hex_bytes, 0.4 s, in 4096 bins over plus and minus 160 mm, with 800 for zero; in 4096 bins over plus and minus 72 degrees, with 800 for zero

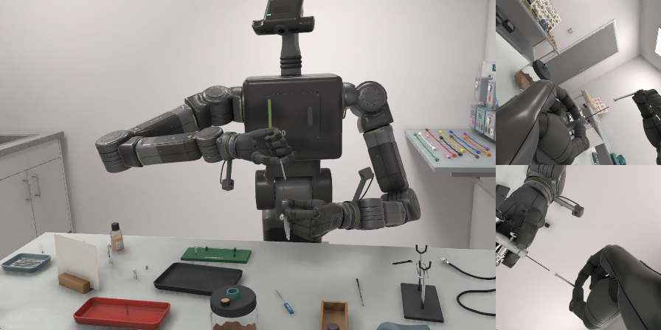R 64 224 932, 30 1 -95, 95 -6 30, 0, tips 17 39 106, 19 51 108, 7 45 63, -10 42 56, -22 42 51. L 58 329 938, -96 -18 22, 23 -1 97, 0, tips 18 -35 106, 19 -54 108, 7 -45 63, -10 -43 56, -22 -42 51. Base. Camera 502, -1 24 97, 100 4 0

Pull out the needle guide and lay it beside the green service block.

7F5787790812843817FFF8008008008008008008008008008008008008008008007FE7FA7FE800800800FFF800800800800800800800800800800800800800800800800800800
